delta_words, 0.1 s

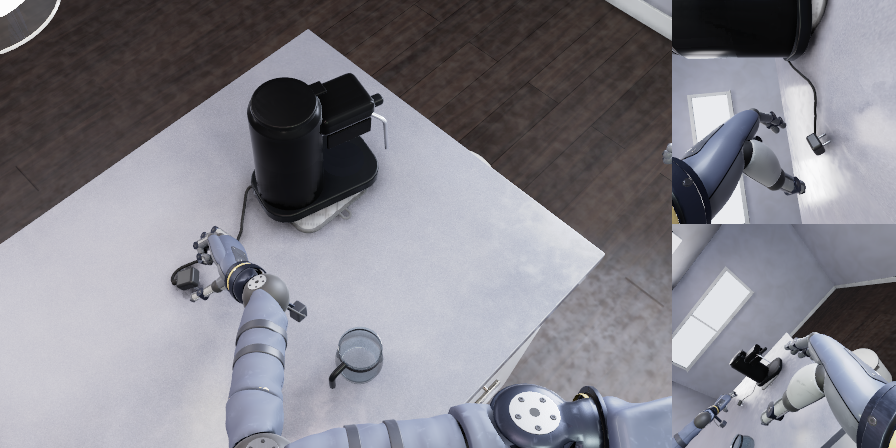R 556 954 643, -99 14 -8, -8 5 100, 96, tips 15 -12 123, 21 106 124, 4 106 125, -13 107 122, -28 104 102. L -234 1165 589, -76 64 6, -7 2 -100, 88, tips 15 5 124, 24 -98 125, 6 -98 125, -10 -40 66, -21 -39 59. Camera 1267, 0 86 51, 100 -1 0

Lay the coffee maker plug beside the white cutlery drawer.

R right 0 tipaway 0 L right 12 up 38 near 29 tipaway 0 close 1t500500500i500501500m500500500r500500500l500500500
